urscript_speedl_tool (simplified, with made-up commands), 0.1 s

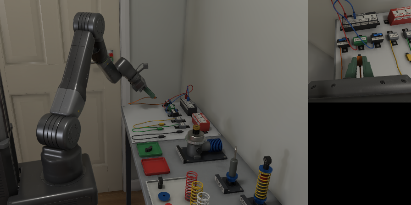R 4 585 1500, 68 72 10, 14 0 -99, 13. Base. Camera 1503, 1 39 92, 100 -2 0

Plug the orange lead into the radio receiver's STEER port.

speedl(in_tool([0.064, 0.172, 0.010, -0.53, -0.75, 0.59]), a=5)
rq_move(255)
set_base([0.000, 0.000, 0.00])
